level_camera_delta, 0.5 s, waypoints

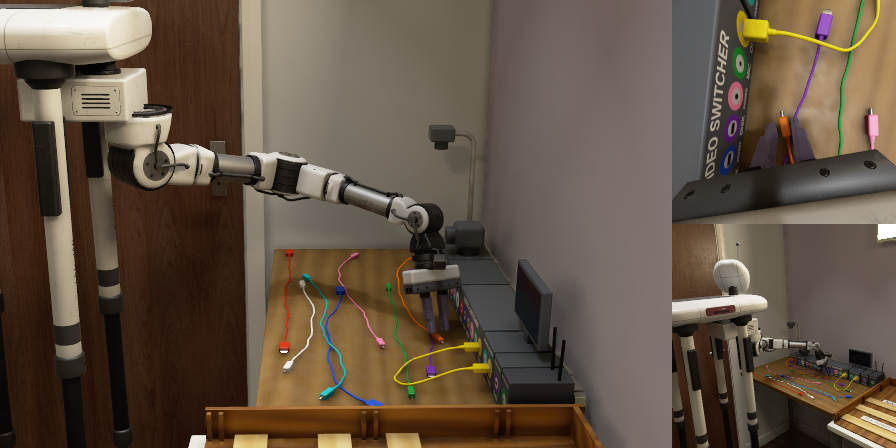R 216 693 1612, 13 94 -32, -93 0 -37, 20. Base. Camera 728, 0 28 96, 100 -1 0

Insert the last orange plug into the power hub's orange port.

R500515500500500500480
